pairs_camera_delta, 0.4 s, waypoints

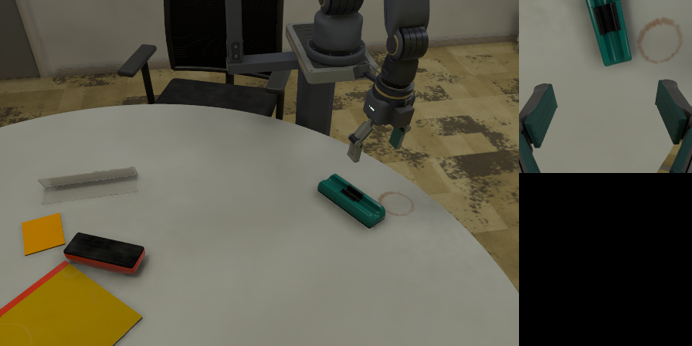R 219 -44 925, -6 71 70, 90 -27 35, 85. Camera 744, 0 -76 -64

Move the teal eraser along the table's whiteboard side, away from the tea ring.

position x=-15 y=+62 z=+90 rotation rx=+4.2 ry=-10.8 rz=-7.5
